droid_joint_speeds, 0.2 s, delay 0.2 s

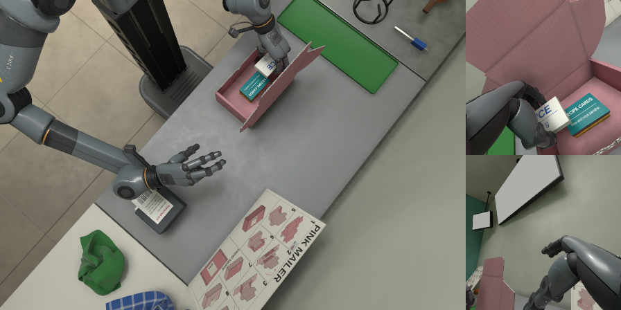R joints -7 65 -23 97 8 49 84, 508 -261 264, 24 91 -34, 68 8 73, 96, tips 17 -13 122, 29 102 125, 6 107 125, -13 40 67. L joints 20 54 -62 130 4 -76 76, 448 111 116, 1 0 -100, -100 3 -1, 53, tips 16 -9 124, 26 -79 124, 6 -79 124, -14 -43 56. Torso joints 804. Base. Camera 626 -299 1011, -8 11 -99, 76 64 1

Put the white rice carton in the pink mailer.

[0.00, 0.00, 0.00, 0.00, 0.00, 0.00, 0.00, 0.00, 0.000, 0.000, 0.000, 0.000, 0.000, 0.000, 0.000, 0.000, 0.000, 0.000, 0.000, 0.000, 0.04, -0.48, -0.26, -0.51, -0.28, 0.05, 0.13, 0.60, 0.000, 0.000, 0.000, 0.000, 0.000, 0.000, 0.000, 0.000, 0.000, 0.000, 0.000, 0.000, 0.000, 0.000, 0.000, 0.00]
